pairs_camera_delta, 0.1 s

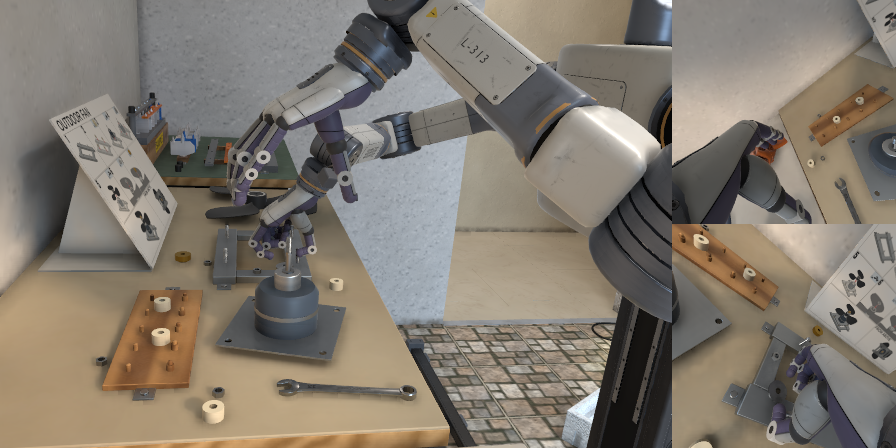R -92 65 1039, 6 95 32, -100 7 -2, 25, tips 17 19 106, 16 74 108, 6 44 74, -10 40 66, -22 39 60. L -43 -35 611, -6 95 31, 99 1 16, 96, tips 15 12 123, 21 -106 124, 4 -106 125, -13 -107 122, -28 -104 102. Base. Camera 414, 6 -95 -31

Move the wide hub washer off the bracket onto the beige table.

R: position x=-1 y=+15 z=+5 grip=+1 thumb thumb_x=+0 thumb_y=+0 thumb_z=+0 index index_x=+0 index_y=+0 index_z=+0 middle middle_x=+0 middle_y=+0 middle_z=+0 ring ring_x=+0 ring_y=+0 ring_z=+0 little little_x=+1 little_y=+0 little_z=+0 | L: position x=+0 y=+0 z=+0
